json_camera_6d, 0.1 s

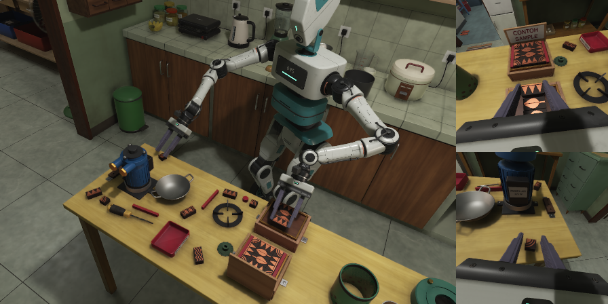R -322 -1 1535, -57 82 -3, -72 -48 50, 47. L 200 258 1186, -40 91 -2, -86 -37 34, 58. Base. Camera 1056, 7 -76 -65
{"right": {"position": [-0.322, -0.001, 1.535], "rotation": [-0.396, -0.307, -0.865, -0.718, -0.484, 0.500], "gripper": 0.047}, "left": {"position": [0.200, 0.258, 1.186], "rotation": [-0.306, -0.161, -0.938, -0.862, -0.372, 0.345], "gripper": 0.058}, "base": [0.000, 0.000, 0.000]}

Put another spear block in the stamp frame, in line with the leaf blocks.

{"right": {"position": [-0.322, 0.005, 1.540], "rotation": [-0.395, -0.308, -0.865, -0.718, -0.484, 0.500], "gripper": 0.047}, "left": {"position": [0.200, 0.262, 1.193], "rotation": [-0.306, -0.161, -0.938, -0.861, -0.373, 0.345], "gripper": 0.048}, "base": [0.000, 0.000, 0.000]}
